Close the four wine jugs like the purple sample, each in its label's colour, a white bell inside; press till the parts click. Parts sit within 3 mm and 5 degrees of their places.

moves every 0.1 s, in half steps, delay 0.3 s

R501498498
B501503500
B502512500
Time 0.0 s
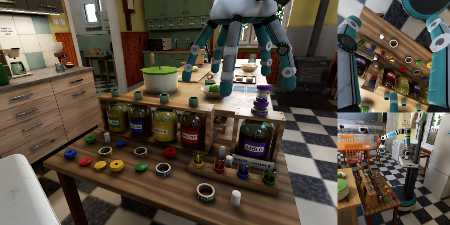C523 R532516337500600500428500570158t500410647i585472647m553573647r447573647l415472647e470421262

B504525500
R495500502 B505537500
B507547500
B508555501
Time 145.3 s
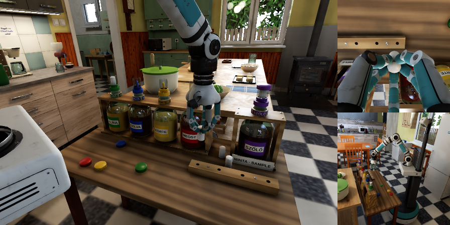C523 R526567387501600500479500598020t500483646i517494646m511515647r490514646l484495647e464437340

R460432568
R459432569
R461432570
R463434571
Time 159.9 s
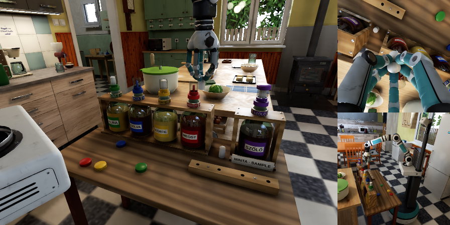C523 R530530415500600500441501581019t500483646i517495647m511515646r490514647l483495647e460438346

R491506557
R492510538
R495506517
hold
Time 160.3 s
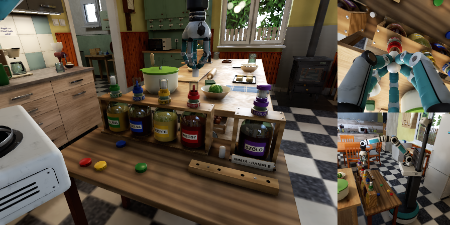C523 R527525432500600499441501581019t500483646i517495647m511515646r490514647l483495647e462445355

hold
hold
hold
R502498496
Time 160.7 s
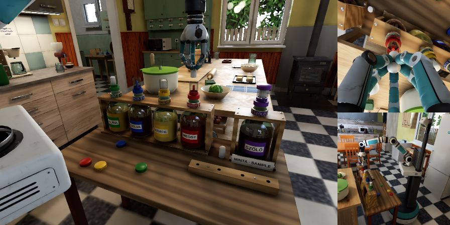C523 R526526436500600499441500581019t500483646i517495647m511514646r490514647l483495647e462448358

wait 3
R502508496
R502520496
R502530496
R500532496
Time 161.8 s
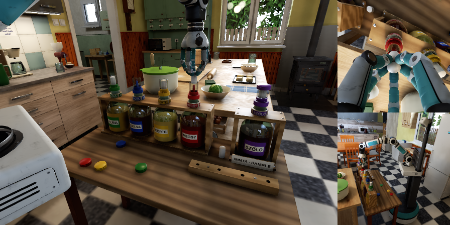C523 R527533436500600499441500581019t500483646i517495647m511514646r490514647l483495647e463449359

R502506496
hold
hold
R499498497
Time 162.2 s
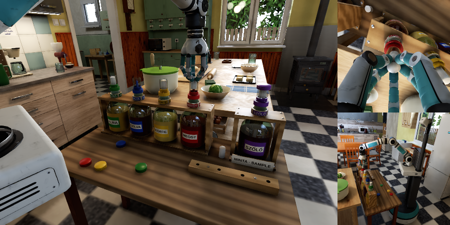C523 R527538436500600500441500581019t500483647i516495647m511515646r490514647l483495647e464450360

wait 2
Rt500505498i493501497m496496498r504494497l507502497
R502500496t500499500i499500500m500499500r500499500l501500500
Ri501500500m500501500r500501500l499500500
R499496497m500501500
R499484497t500500499i501500499m500501499r500501499l500500499
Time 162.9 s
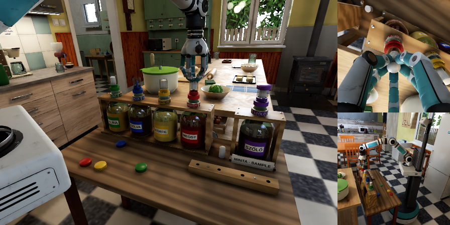C523 R527539436500600500441500581020t500482647i517495647m511515646r490515647l483494647e464450360

R499474497t500499499m501501499r499501499l499500499
R500480496t500495499i505498499m503504499r497504499l495498499
Rt500492500i508497500m506508501r495506500l491497500
Rt500490500i510496500m507510501r494508500l490497500
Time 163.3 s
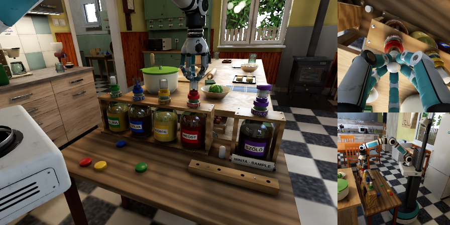C523 R527537436500600500441500581023t500481647i518494647m512516646r489516647l481494647e464450360

R501498498t500492500i508497500r495507500l492497500
hold
Rt500489500i511496500m506508500r506491500l489496500
Ri510497500r506491501l491497500
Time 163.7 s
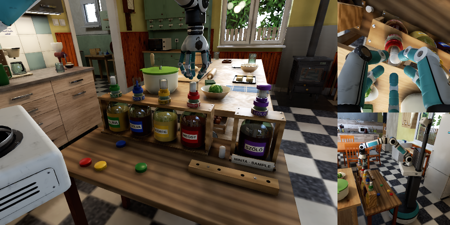C523 R527535436500600500441500581041t500472647i526491647m518524646r484523647l473491647e464449359

Rr506491501
Rr507491500
Rr507491499
Rr506491498
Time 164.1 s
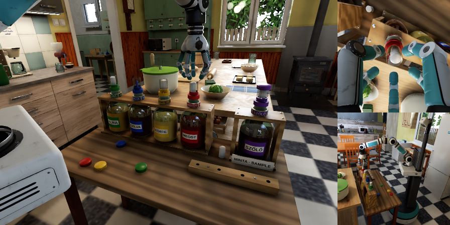C523 R527535436500600500441500581051t500461647i537488647m523532646r487518648l463488647e464449359

Rr504494499
hold
hold
hold
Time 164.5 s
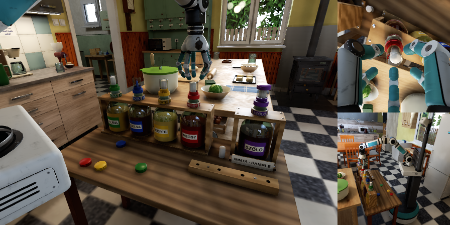C523 R527535436500600500441500581045t500459647i539487647m524533646r494508647l462487647e464449359

R490506493
R482516490
R486518492
R495516496
R499512497
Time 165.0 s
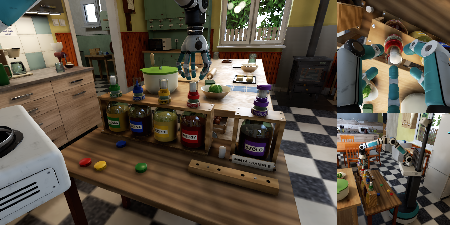C523 R526536436500600499441500581044t500459647i539487647m524533646r495506647l462487647e463449359

R501508498
R502502496
R505502493r499502500
R507502494r498503501
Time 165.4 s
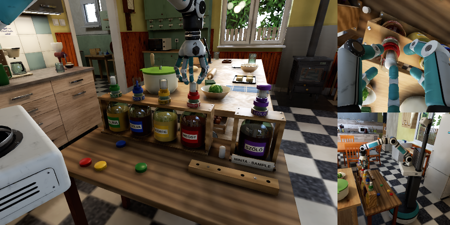C523 R524540435500600500441500581043t500459647i539487647m524533646r496506647l462487647e463448359

R507502494r496503501
R502496494r495503502
R500490496r493503503
R500478496r495503504
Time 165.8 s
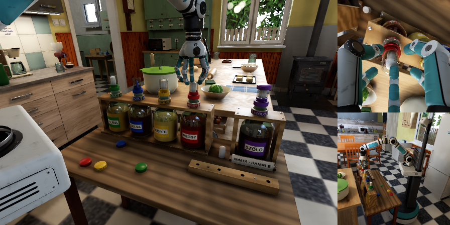C523 R525540435500600500441500581043t500459647i539487647m524533646r497506645l462487647e463449359

R502468496r501499501
R502476496r504498499
hold
Rr503498498
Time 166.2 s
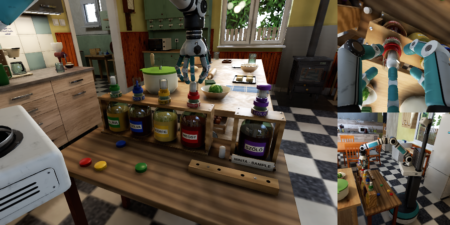C523 R525538435500600500441500581047t500459647i539487647m524533646r491509648l462487647e463448359

hold
R499500497
R493506497
R489514495
R493516497
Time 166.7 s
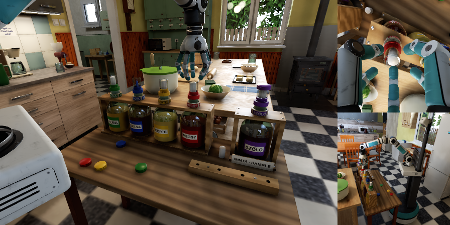C523 R526536435500600500441500581044t500459647i539487647m524533646r495507647l462487647e463448358

R497516497
R499512497
R500506496
R502502496
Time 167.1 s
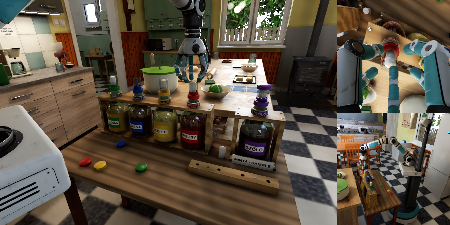C523 R524538435500600500441500581044t500459647i539487647m524533646r495507647l462487647e462448358

R504502495r499501501
R506502496r498502501
R506500496r497503502
R504498495r495503503
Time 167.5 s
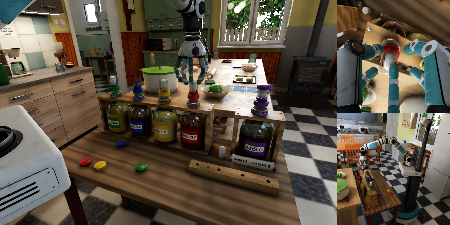C523 R524540435500600500441500581043t500459647i539487647m524533646r496506646l462487647e462448359

R502492496r494503504
R502478496
R501470498r498502501
R500476496r502499498
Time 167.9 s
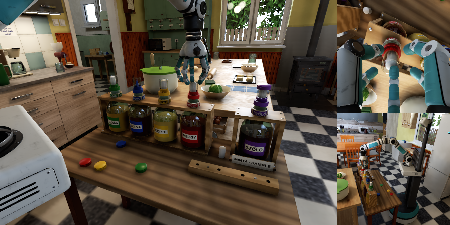C523 R525540435500600500441500581044t500459647i539487647m524533646r496506646l462487647e463448359

Rr504498497
Rr503498498
hold
R500496496t500502500i498500500m499499500r494509501l502501500
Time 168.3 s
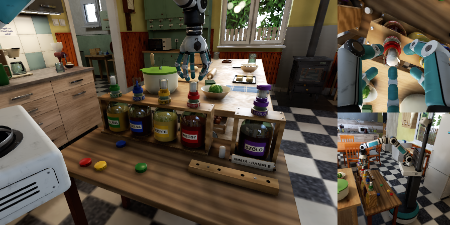C523 R525536434500600500441500581046t500459647i539487647m524533646r492509649l462487647e462448358

R501486483t500505500i495501500m497496500r487519500l505502500
R502474466500502500500
R501470442500508500500t500505500i495502500l505501500
R499474421497514501500t500505500i495502500m497497500r496505500l505501500
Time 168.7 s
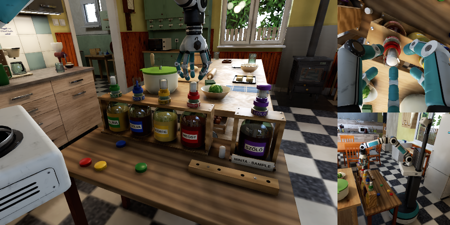C523 R525535434500600500441500581046t500461646i538487647m524533646r492510647l462488647e462447358

R498498405495522502500m497497500l504501500
R498526399493528501500m498497500
R501554407493528501500t500505498i492503497m496494498r505493497l508503497
R504574421493524501500t500501500i499500500m499498500r500501500l501500500
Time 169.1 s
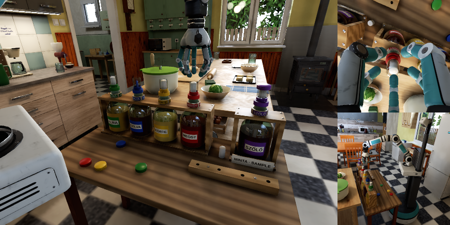C523 R525530420500600499447501585050t500467646i532489647m520528646r482525647l468489647e459440350

R507588433495520502500t500499501r499501501
R511594444496518500500t500498501m501501501l497499501
R518598453496514500500
R521600461497512501500
